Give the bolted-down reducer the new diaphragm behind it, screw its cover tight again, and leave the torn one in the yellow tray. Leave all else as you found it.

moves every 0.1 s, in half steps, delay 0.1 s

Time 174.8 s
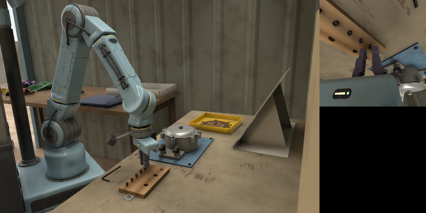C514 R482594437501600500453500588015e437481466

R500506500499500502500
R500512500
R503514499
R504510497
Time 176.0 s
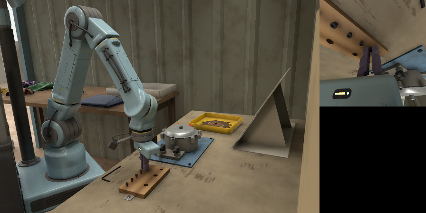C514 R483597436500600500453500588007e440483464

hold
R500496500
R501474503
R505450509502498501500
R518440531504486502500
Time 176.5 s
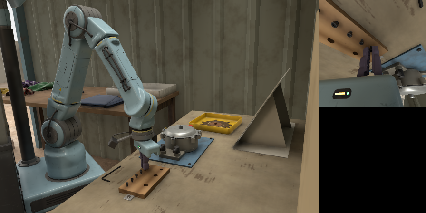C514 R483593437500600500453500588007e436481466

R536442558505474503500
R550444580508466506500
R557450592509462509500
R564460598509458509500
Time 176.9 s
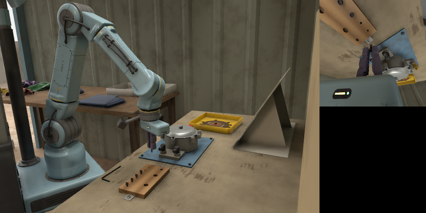C514 R492581450496600504436494577008e434479472

R564468600509456509500
R564472602509456509500
R564474602506456510500
R564484602505456512500
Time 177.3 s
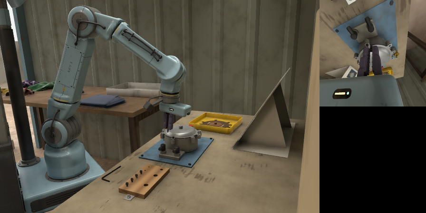C514 R504574469488599507417486554007e441482474

R563496600505458512500
R562508597504458511500
R556520590505462509500
R536534558504476506500e556538512
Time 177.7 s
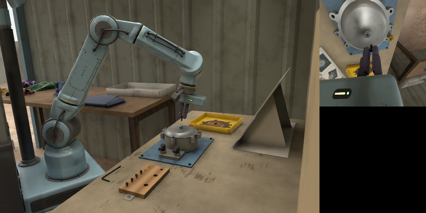C514 R518572491478597505406477524007e456489480

R515540523501488503500
R505526504
R501510503
hold
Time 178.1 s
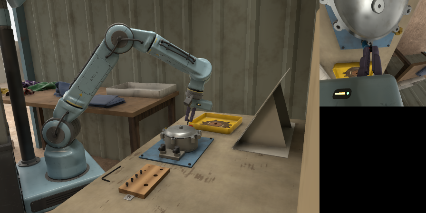C514 R523579499474597503404474512007e465495482

hold
hold
R496504498
R495508497
R497508496
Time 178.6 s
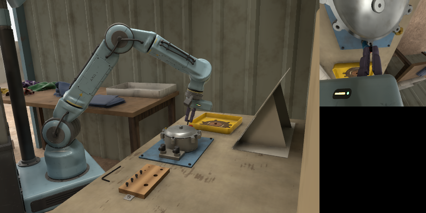C514 R523580499474597503404474512007e464495482

R501506498
R504504502
R504504502
R504506502501500498500
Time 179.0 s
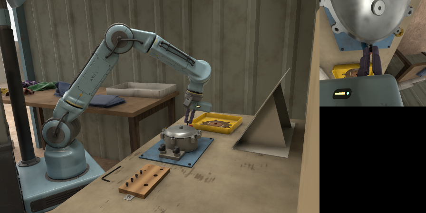C514 R523581499474597503404474512007e465495482

R503508499500500496500
R500504500497500488500
R497502501497500479500
R496502500497500474500
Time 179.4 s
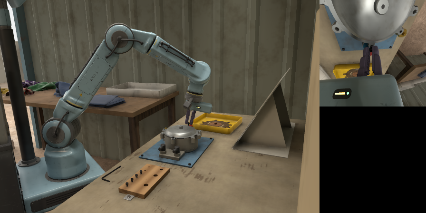C514 R523582499479598502403478512007e464494482

R496502498497500474500
R496502500497500479500
R496504500498500486500
R497506501
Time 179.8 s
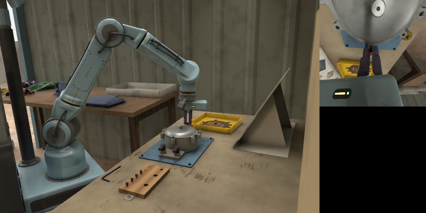C514 R522583499497600500401497512007e456489483

R500506500
R500506500
R500504500500500500500
hold
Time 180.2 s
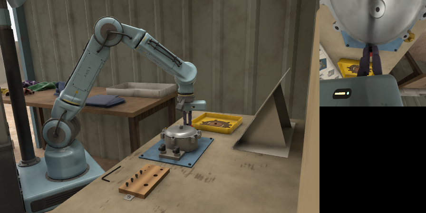C514 R522584499500600500401500512007e455489483

hold
R499502502500538500500
R499502502502570501510
R497502501502554501505
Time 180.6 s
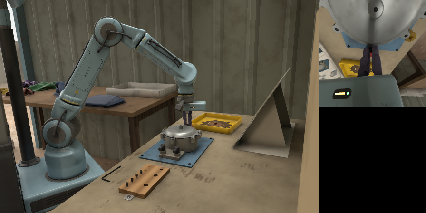C514 R523584499500600500403500523007e455489484

hold
R496498498
R496498494
R503500488
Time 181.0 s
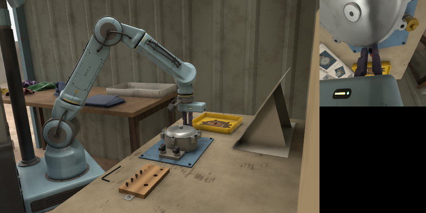C514 R522584499500600500411500546012e455488485

R512500488
R517500502
R519500516
R502500523
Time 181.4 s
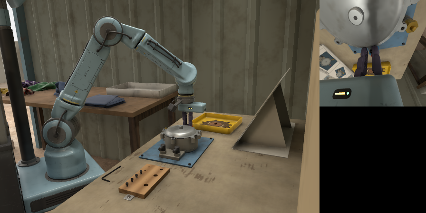C514 R522584499499600501411498546012e456489485

R479500521
R468500502
R478500485
R500502478
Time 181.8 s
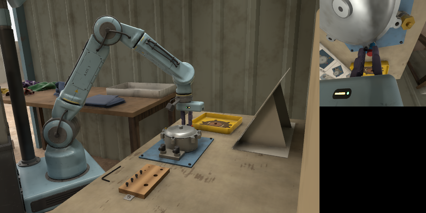C514 R521584501501600500411501545017e453488486

R520502483
R526502502
R521500517
R502500523
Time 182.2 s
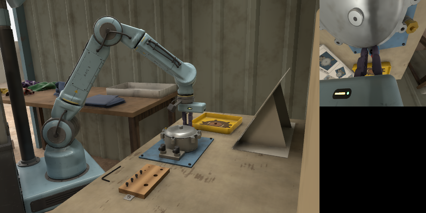C514 R522584498499600501411499546012e456489485

R477500520499500497500
R468500502
R478500485
R500500478
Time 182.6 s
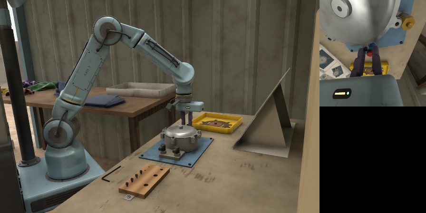C514 R521584500501600500411501545016e453488485

R520500483
R527500500
R519500516
R501500525
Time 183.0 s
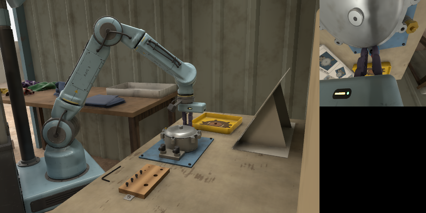C514 R522584498499600500411499546012e456489485

R479500521
R468500502
R477500482
R498500477
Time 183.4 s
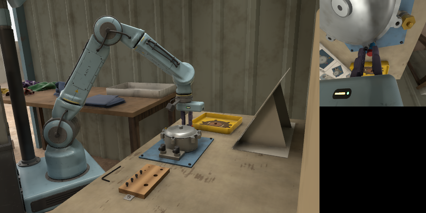C514 R521584501501600500411501545017e453488486

R520502483
R527502500
R521500517
R501500525
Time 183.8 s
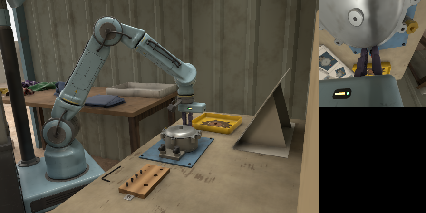C514 R522584499499600500411499546012e456489486

R477500520
R469500500
R479500483
R500500478
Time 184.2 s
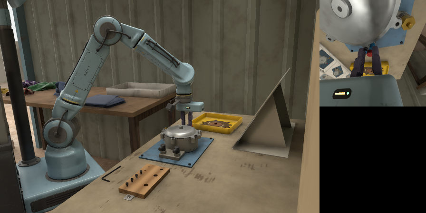C514 R521584500501600500411501545016e453488486

R520500483
R526502502
R521502517
R501502525
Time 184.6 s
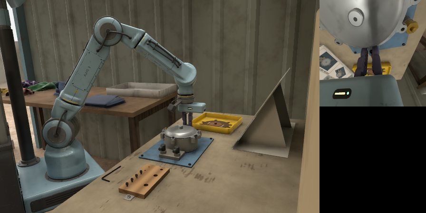C514 R522584498499600500411499546012e456489485

R477500520
R468500502
R477500484
R491500482
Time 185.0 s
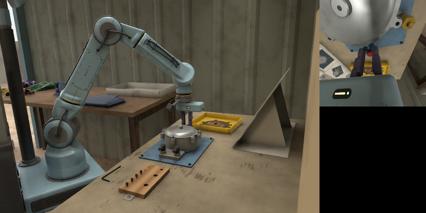C514 R521584501501600500411501545017e454488486

R506500492
R507500499
hold
R501500498
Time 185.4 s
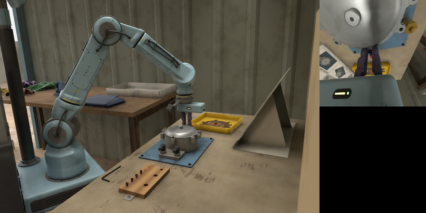C514 R521584498500600500411500546012e454488485

hold
hold
hold
R507500495
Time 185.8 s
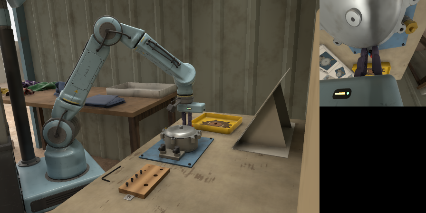C514 R521584498500600500411500546012e455488485

R513500491
R517500502
R519500516
R502500523
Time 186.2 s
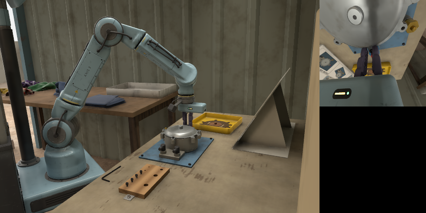C514 R522584499498600501411498546012e456489485

R479500521
R468500502
R479500483
R500500478
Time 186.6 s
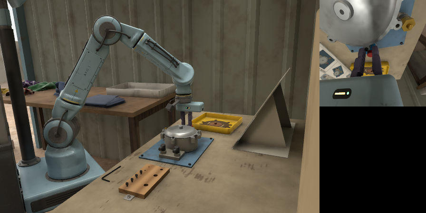C514 R521584500501600500411501545016e454488486

R520500483
R527502500
R521502517
R502502523
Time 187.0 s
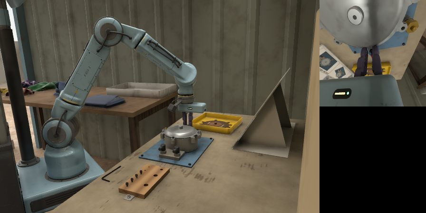C514 R523584499499600500411499546012e456489486

R479500521
R468500502
R477500484
R499500475
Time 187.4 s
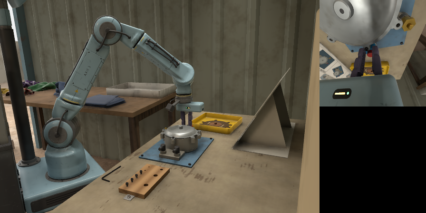C514 R520584499501600500411501545016e453488486

R520500483
R526502502
R521500517
R501500525
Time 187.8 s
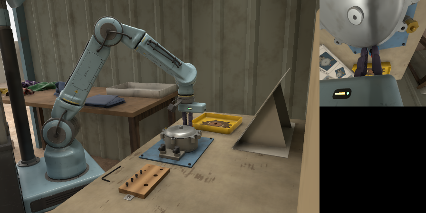C514 R522584499499600500411499546012e456489485

R479500521
R470500501
R479500483
R498500477
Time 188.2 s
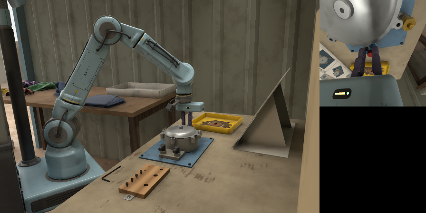C514 R521584500501600500411501545016e454488486

R519500480
R527502500
R521500517
R502500523
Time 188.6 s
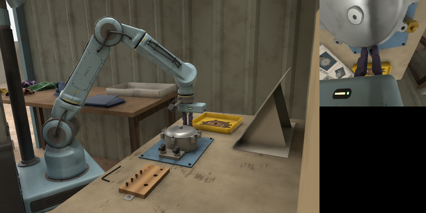C514 R522584499499600500411499546012e456489485

R479500521
R470500503
R477500484
R493496483
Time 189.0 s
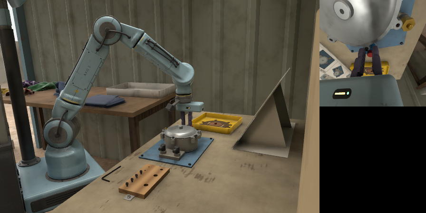C514 R521584500501600500411501545016e454488486

R507492495
R509494500
hold
hold
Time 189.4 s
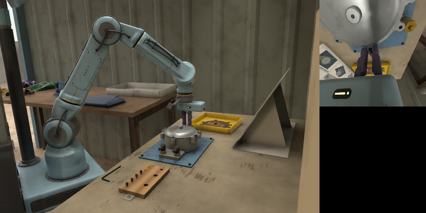C514 R521583498500600500411500546012e454488485

hold
R496478494500502500503
R489458481500506500500
R471460450500514500500
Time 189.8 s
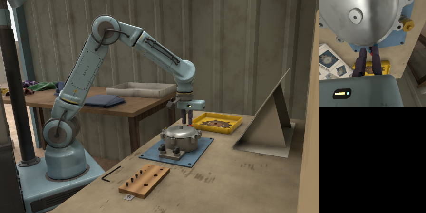C514 R521580497500600500412500547015e453487485

R452478421500522500500
R441492407500528500500
R441504402500530500500
R441516402499528502500
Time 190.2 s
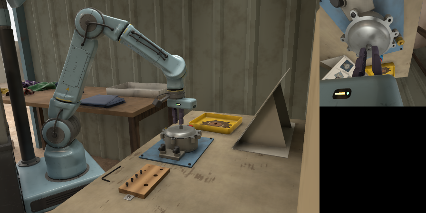C514 R510576480500600500421500562015e442482480

R441522402499528502500
R439526401500530500500
R439528401500530500500
R442530405500528500500
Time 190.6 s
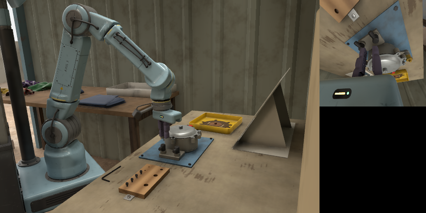C514 R497581459500600500437500578015e435480475

R444532406500528500500
R443534408499526502500
R447538412499526502500
R464538438500518500500
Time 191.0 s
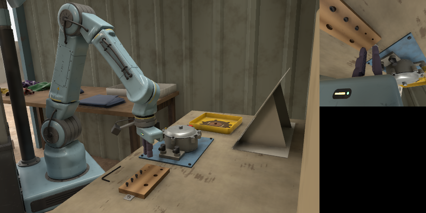C514 R484588438500600501455499589015e434480469

R479534465498510499500
R491520487
hold
R500500500500500500500
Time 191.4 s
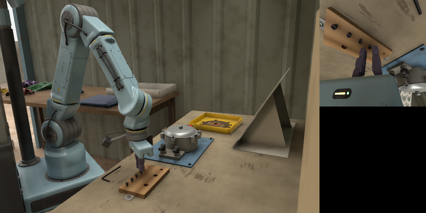C514 R480594431500600500461500592015e437481464

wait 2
R502506501
R503514499
R503516499
R501512498
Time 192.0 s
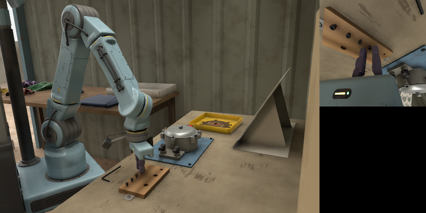C514 R480596431500600500461500592015e438482463

R501506498
R502502496500500500485
hold
hold
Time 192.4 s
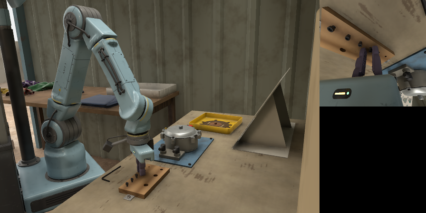C514 R480597431500600500461500592014e440483462

hold
hold
hold
hold
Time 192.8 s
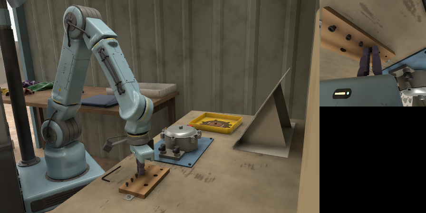C514 R480597431500600500461500592007e440483462

hold
R499496502
R499476502
R503454508
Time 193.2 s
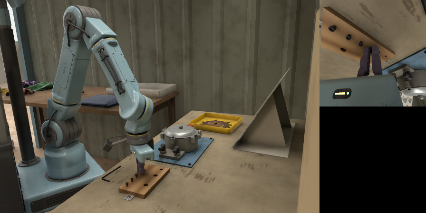C514 R480597431500600500461500592007e440483463

R509448531504500502500
R518452558509500504500
R527456582511500505500
R532460598513500506500
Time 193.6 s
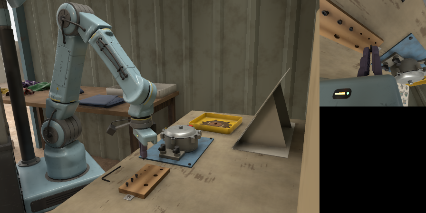C514 R483586440498600504461496592007e433480468

R535464606515500505500
R536470604515500505500
R534472608517500506500
R535476606516500508500
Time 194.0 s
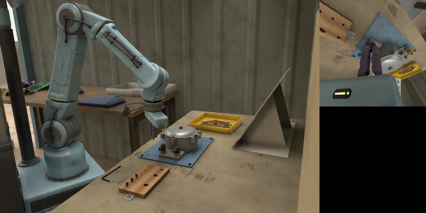C514 R491578463494599514462485591007e431478473

R531482595513500506500
R526494579512500503500
R515514547508500502500
R505532512
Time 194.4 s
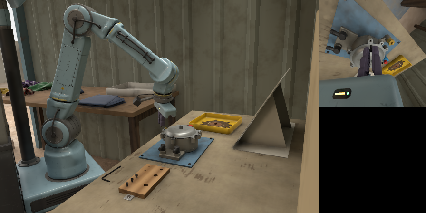C514 R497575482490597523462475589007e435479477

R501526498
hold
hold
hold
R498502499
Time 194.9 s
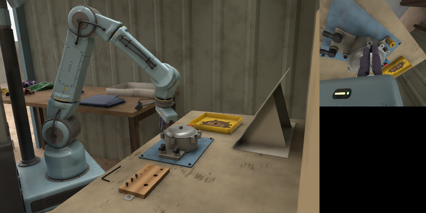C514 R498579482490597524462474589007e438481477

R496506498
R496508498
R499508497
R501506498
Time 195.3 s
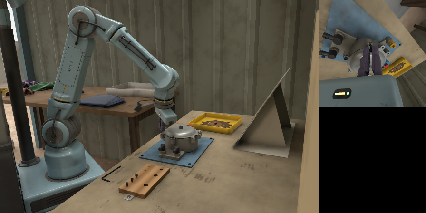C514 R497581482490597524462474589007e439481477

R504504497
R502504496
R501504498498500499500
R500504500493500496500
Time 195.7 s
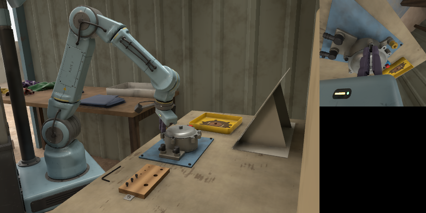C514 R497582481490597524462474589007e439481477

R500504500484500492500
R499504502476500490500
R497502501474500490500
R496502503478500489500
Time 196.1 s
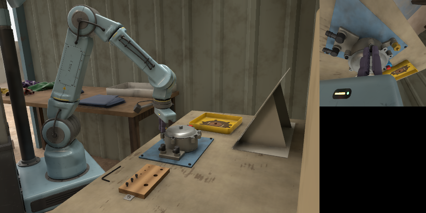C514 R497582482495599510461489591007e437480479

R496504503486500493500
R498506504492500498500
R499506502496500500500
R500504500
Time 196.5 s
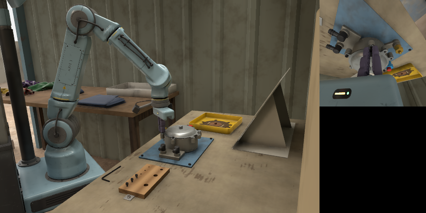C514 R497583482500600500461500592007e435479482

R500506500
hold
R500502500
hold
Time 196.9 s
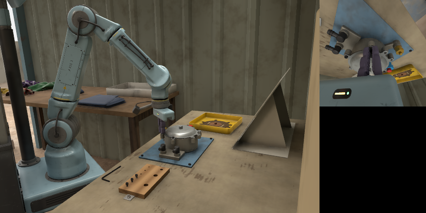C514 R497584482500600500461500592007e435480482

hold
R500502500500538500500
R502502501500572500510
R501502503500554500505
R499500502
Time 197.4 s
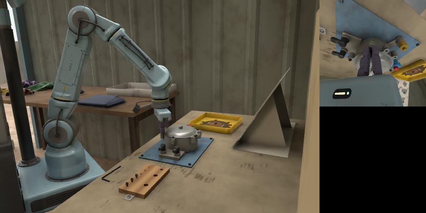C514 R497584482500600500487500599009e436480483

R496498500
R491498500
R492498494
R500500487
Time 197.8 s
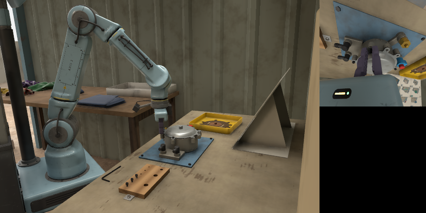C514 R496584483500600500495500600012e435479483

R513500486
R526500493
R520500510
R503500526
